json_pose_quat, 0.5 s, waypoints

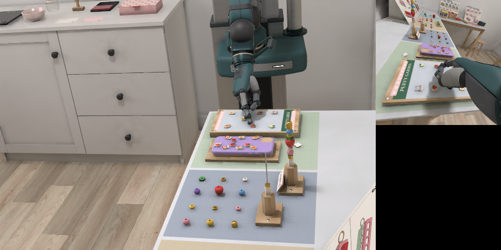R 521 40 28, 18 41 -89, 84 -53 -8, 0, tips 33 78 95, 29 110 122, 5 40 64. Camera 1908 85 733, -87 -16 -46, -11 99 -12
{"arm": {"position": [0.521, 0.040, 0.028], "rotation": [0.143, -0.857, -0.461, -0.181], "gripper": 0.000, "thumb": [0.033, 0.078, 0.095], "index": [0.029, 0.110, 0.122], "middle": [0.005, 0.040, 0.064]}}

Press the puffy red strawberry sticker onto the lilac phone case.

{"arm": {"position": [0.511, 0.028, 0.031], "rotation": [0.114, -0.832, -0.533, -0.103], "thumb": [0.032, 0.078, 0.095], "index": [0.029, 0.110, 0.121], "middle": [0.005, 0.040, 0.063]}}
